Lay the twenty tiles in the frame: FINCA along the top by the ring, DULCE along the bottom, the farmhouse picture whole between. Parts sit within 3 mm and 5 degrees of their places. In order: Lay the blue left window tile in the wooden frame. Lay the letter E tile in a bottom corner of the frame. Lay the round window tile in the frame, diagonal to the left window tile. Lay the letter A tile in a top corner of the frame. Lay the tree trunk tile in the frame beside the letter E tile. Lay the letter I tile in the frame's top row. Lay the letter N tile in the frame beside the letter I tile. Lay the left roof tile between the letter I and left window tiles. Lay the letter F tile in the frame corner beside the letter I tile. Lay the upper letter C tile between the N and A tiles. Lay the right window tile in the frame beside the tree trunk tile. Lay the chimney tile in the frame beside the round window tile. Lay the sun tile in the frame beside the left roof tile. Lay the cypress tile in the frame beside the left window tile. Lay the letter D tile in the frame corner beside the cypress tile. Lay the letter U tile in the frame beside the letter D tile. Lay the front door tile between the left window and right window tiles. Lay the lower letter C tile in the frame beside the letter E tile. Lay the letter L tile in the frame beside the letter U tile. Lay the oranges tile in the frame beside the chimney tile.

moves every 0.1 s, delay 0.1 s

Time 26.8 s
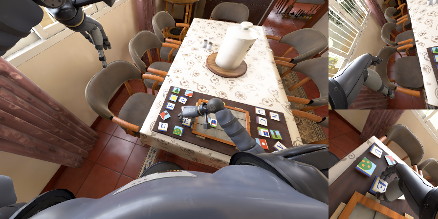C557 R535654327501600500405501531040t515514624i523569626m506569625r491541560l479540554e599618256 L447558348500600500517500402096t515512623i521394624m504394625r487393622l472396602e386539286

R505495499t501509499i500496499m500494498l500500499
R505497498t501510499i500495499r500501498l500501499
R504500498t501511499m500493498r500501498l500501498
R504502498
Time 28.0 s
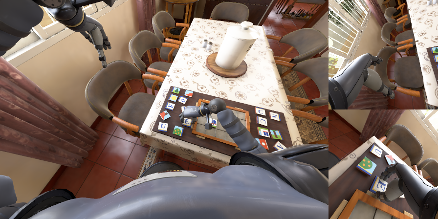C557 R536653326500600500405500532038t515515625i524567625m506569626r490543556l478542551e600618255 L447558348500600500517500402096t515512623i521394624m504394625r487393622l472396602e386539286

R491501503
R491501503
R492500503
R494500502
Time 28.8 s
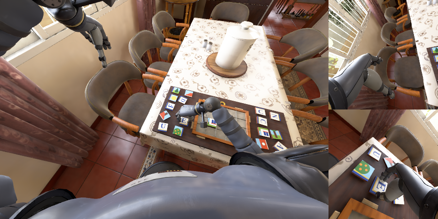C557 R531653328500600500405500531038t514514625i524566625m506568626r490543556l478542551e597619259 L447558348500600500517500402096t515512623i521394624m504394625r487393622l472396602e386539286

R500495500
R500496500
hold
hold
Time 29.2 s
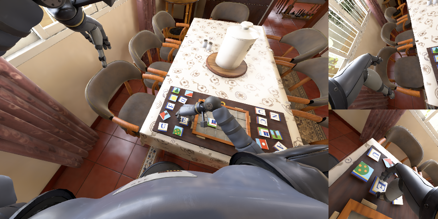C557 R530652328500600500405500531038t514514625i524566625m506568626r490543556l478542551e597619259 L447558348500600500517500402096t515512623i521394624m504394625r487393622l472396602e386539286

hold
Rt501510499i500498500m500497499r500500501
Rt501503500i500508501m500507500r500498503l501499503
Rt501493500i500517501m500515500r500499505l501498507
Rt501489500i500517501m500515500r500498505l501498505
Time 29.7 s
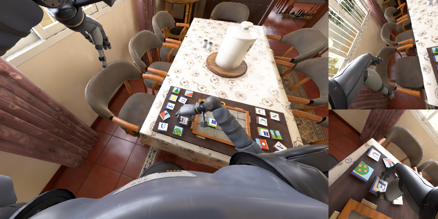C557 R531652328500600500405500531039t515516625i524569626m506572626r490542558l478541553e597619259 L447558348500600500517500402096t515512623i521394624m504394625r487393622l472396602e386539286

Ri500516500m500515500r500499504
Ri500509499r500500502l500500502
Rr500500502
Rr500500502
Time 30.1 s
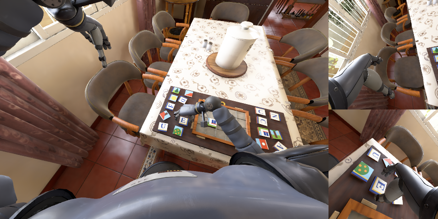C557 R531652328500600500405500531068t515505625i524587626m507588626r490541562l479539557e597619259 L447558348500600500517500402096t515512623i521394624m504394625r487393622l472396602e386539286

Rr500500502l500500501
Rr500500502
Rl501500501
hold
Rr500499501
R501500500
R504501500
R505504500
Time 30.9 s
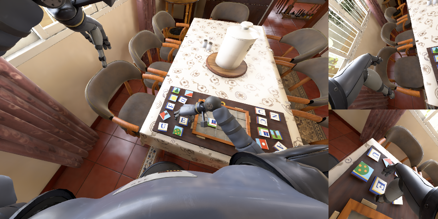C557 R531652328500600500405500531070t515504625i524589625m507589626r490540566l479539559e597619259 L447558348500600500517500402096t515512623i521394624m504394625r487393622l472396602e386539286

R502507500
R500508500
R500507500
R500505500
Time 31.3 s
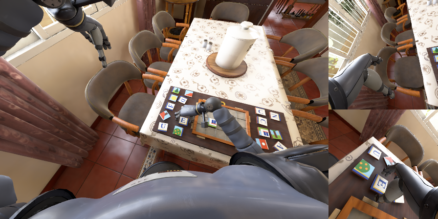C557 R532654328500600500405500531070t515504625i524589625m507589626r490540566l479539559e597619258 L447558348500600500517500402096t515512623i521394624m504394625r487393622l472396602e385539286

hold
hold
hold
Rt500504500i500495500m500495500
hold
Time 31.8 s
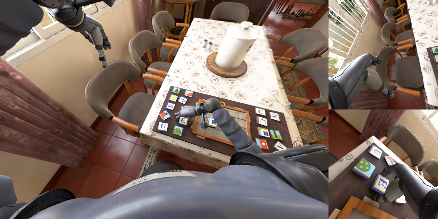C557 R532655328500600500405500531070t515504625i524589625m506589626r490540566l479539559e597619258 L447558348500600500517500402096t515512623i521394624m504394625r487393622l472396602e386539286

Rt500504500
Rt500504500i500495500m500495500
Rt500504500i500495500m500495500
Rt500504500i500495500m500495500
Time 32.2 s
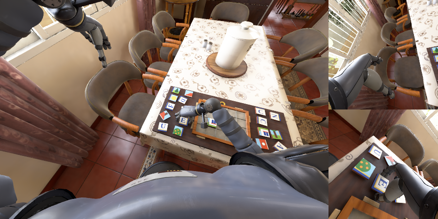C557 R532655328500600500405500531059t515509625i524582625m506583626r490540566l479539559e597619258 L447558348500600500517500402096t515512623i521394624m504394625r487393622l472396602e386539286

Rt499504500i500495500m500494500
Rt499504500i500495500m500494500
Rt500501500i500499500m500499500
Rt501506500i500499500m500498499r500500499l500500499
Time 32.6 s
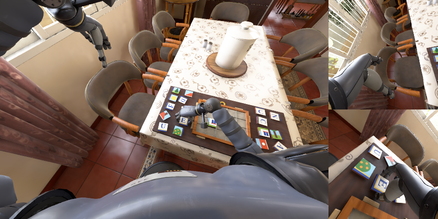C557 R532655328500600500405500531052t515511625i524578626m506578626r490540566l479539559e597619258 L447558348500600500517500402096t515512623i521394624m504394625r487393622l472396602e386539286

Rt501511499i500497499m500496498r500500497l500500497
hold
Ri499495499m500494499r500500497
Ri499494500r500500497l501501498
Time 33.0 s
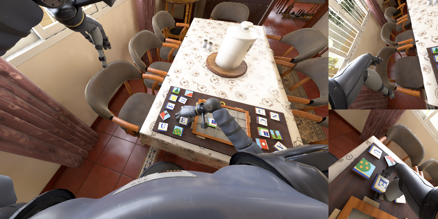C557 R532655328500600500405500531051t515513625i524578625m507579625r490540563l479540557e597619258 L447558348500600500517500402096t515512623i521394624m504394625r487393622l472396602e386539286

Rr500500497l501501498
Ri500495500r500500497l501501498
Rt501510499r500500497l500500498
R500497500
R500491500r500501497l500500498e498501501
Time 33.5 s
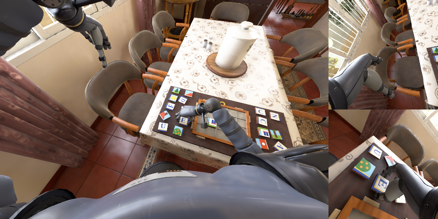C557 R532655328500600500405500531051t515512624i524578626m507578625r490540560l479541554e597619258 L447558348500600500517500402096t515512623i521394624m504394625r487393622l472396602e386539286

R505487498
R512488495
R524489490r499501499l500501499
R535489486500500499500
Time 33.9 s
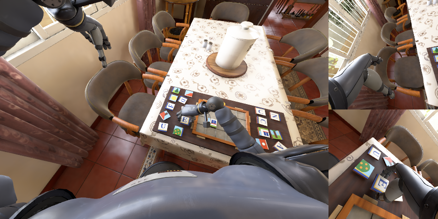C557 R534651327500600500405500531051t516512624i524578626m507578625r491541557l479541552e599618257 L447558348500600500517500402096t515512623i521394624m504394625r487393622l472396602e386539286

R543490483
R548491481499500499500t500510499r500502499e528477471
R551492480499500498500e525476468
R551494480499501498500e521476467
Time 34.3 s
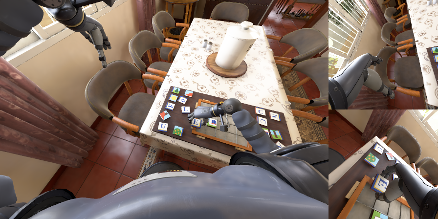C557 R549647322501600500405501531051t516512624i524578626m507578625r490541557l478542552e611610247 L447558348500600500517500402096t515512623i521394624m504394625r487393622l472396602e385539286

R551496480e516478467
R551498480499500499500e510481468
R551500480499500498500
R551501480
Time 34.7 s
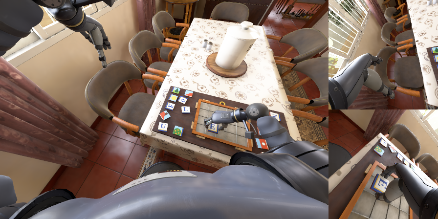C557 R573645312502600499405503532051t516512624i524578626m507578625r490543556l478542551e617601232 L447558348500600500517500402096t515512623i521394624m504394625r487393622l472396602e386539286

R551503480
R551504480499500498500
R549506481
R544507483
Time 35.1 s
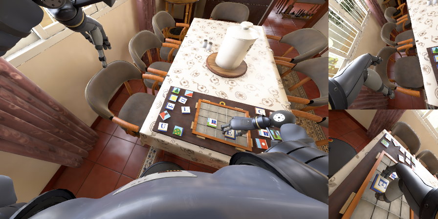C557 R595646303504600499405504532051t516512624i524578626m507578625r490543556l478542551e618595221 L447558348500600500517500402096t515512623i521394624m504394625r487393622l472396602e386539286

R536507486499501499500
R525505491
R514504495
R505504498
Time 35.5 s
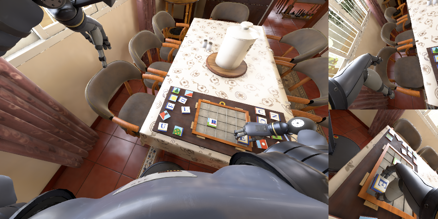C557 R611649297505600498406505533051t516512624i524578626m507578625r490543556l478542551e618593217 L447558348500600500517500402096t515512623i521394624m504394625r487393622l472396602e385539286

R500503499500500499500
R499501500
hold
R500500500
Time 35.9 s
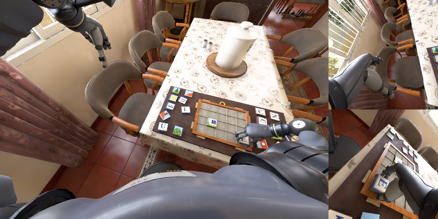C557 R612650296506600498406506533051t516512624i524578626m507578625r490543556l478542551e618593217 L447558348500600500517500402096t515512623i521394624m504394625r487393622l472396602e386539286

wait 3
R499502500
R499505500
R500506500
R500505500
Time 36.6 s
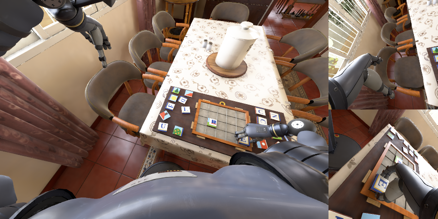C557 R612651297506600498406506533051t516512624i524578626m507578625r490543556l478542551e617593217 L447558348500600500517500402096t515512623i521394624m504394625r487393622l472396602e386539286

hold
hold
hold
R500501500t500505500i500498500m500498500
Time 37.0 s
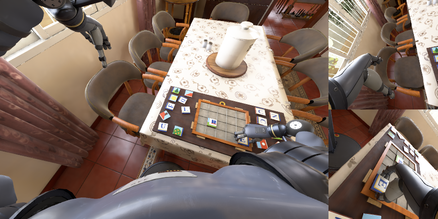C557 R612652297506600498406506533051t516512624i524578626m507578625r490543556l478542551e617594217 L447558348500600500517500402096t515512623i521394624m504394625r487393622l472396602e385539286

Rt501500500i500499500m500499500
Rt500498500i500502500m500501500
Rt500497500i500503500m500503500
R500499500t500497500i500504500m500505500
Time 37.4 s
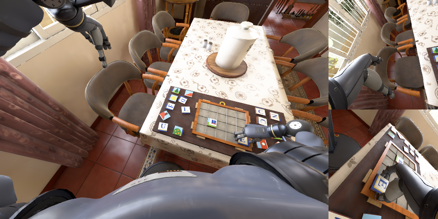C557 R612653297506600498406506533053t516510624i524578626m507578626r490543556l478542551e617594217 L447558348500600500517500402096t515512623i521394624m504394625r487393622l472396602e386539286

R500496500t500493500i500509500m500509500r500499502l500499502
R500492500t500495500i500509500m500509500r500497503l500498504
R501488500t499497500r500498506l500499503
R509484499500498501500r500499504l501498503
